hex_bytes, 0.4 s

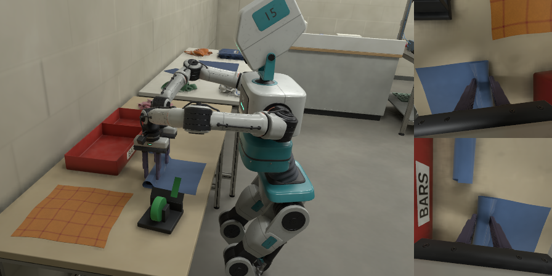R -164 744 1367, 0 100 0, 99 0 -15, 37. L -186 744 1229, 0 100 0, -99 0 15, 37. Base. Camera 770, 2 42 91, 100 -5 0

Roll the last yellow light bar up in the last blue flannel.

800800800800800800C687FF7FF80B800800800C75800800800
